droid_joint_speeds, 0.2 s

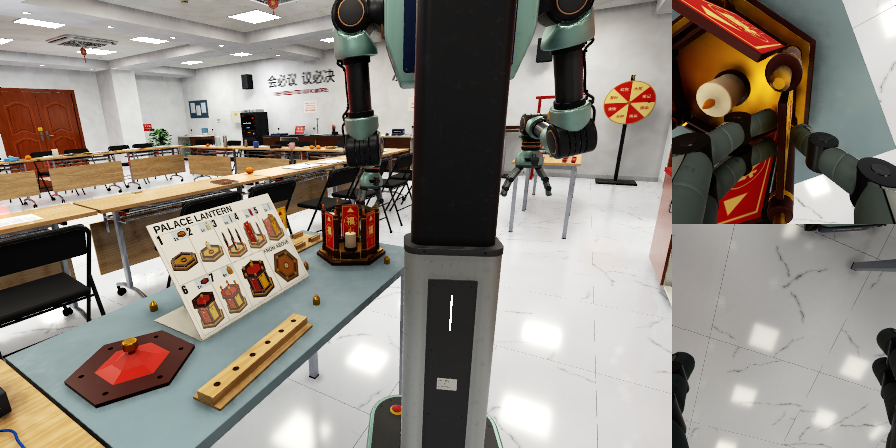R joints 7 14 94 15 -100 -89, 453 -320 969, 0 0 -100, 0 100 0, 126, tips 0 -75 146, 12 74 147, -12 74 147. L joints -2 -3 94 -7 -95 125, 392 231 905, -6 6 -100, 58 -81 -8, 8, tips 0 13 145, 12 -12 147, -12 -12 147. Torso joints 932. Base. Camera -953 110 1249, 95 17 -28, 17 -98 -3

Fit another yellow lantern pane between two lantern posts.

[0.00, 0.00, 0.00, 0.00, 0.00, 0.00, 0.00, 0.000, 0.000, 0.000, 0.000, 0.000, 0.000, 0.000, 0.000, 0.000, -0.02, -0.03, 0.40, -0.03, -0.38, -0.05, 0.80, 0.000, 0.044, 0.000, 0.000, -0.048, 0.000, 0.000, -0.044, 0.000, 0.000, 0.000, 0.000, 0.00]
